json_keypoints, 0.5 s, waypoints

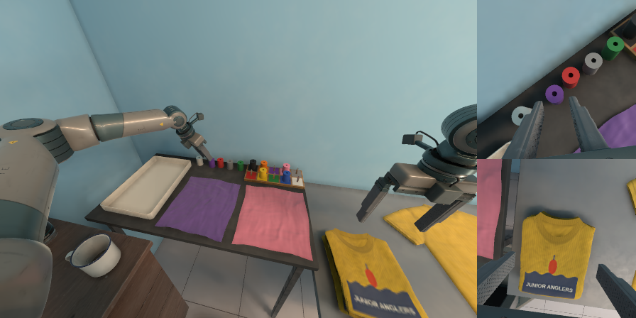R 457 -323 1009, 0 0 -100, 1 -100 0, 128. L 744 302 931, 38 -22 -90, -50 -87 0, 40. Base. Head 11 36. Camera 141 17 1381, 80 16 -58, 20 -98 0
{"right": {"points": [456.8, -323.8, 1128.7, 456.2, -249.5, 1008.9, 457.5, -397.5, 1008.5]}, "left": {"points": [698.9, 328.1, 1039.1, 729.3, 275.7, 931.2, 759.3, 327.8, 931.1]}, "base": [0.0, 0.0, 0.000], "head": [0.200, 0.621]}

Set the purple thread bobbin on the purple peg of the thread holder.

{"right": {"points": [456.6, -323.7, 1128.8, 456.0, -249.4, 1009.0, 457.3, -397.4, 1008.6]}, "left": {"points": [720.8, 316.0, 984.0, 751.4, 263.8, 876.2, 781.3, 316.0, 876.2]}, "base": [0.1, 0.1, 0.000]}
